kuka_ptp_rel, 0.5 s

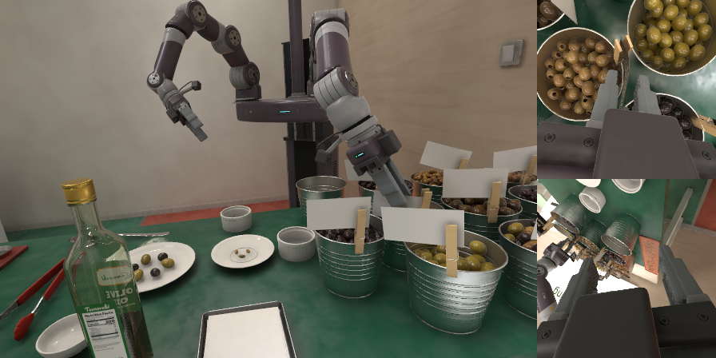R joints 3 33 22 96 62 56 -14, 456 -45 270, -3 73 -68, -61 -55 -57, 72. L joints 29 68 9 50 141 -52 -94, 512 562 174, -13 49 -86, 99 3 -13, 22. Torso joints 769. Camera 1052 690 376, -75 -60 -29, -61 79 -7

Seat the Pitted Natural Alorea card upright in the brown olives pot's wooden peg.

L: PTP_REL {A1 -0.06, A2 -0.08, A3 0.09, A4 0.13, A5 -0.01, A6 0.03, A7 0.10}
L: GRIP(0.0)
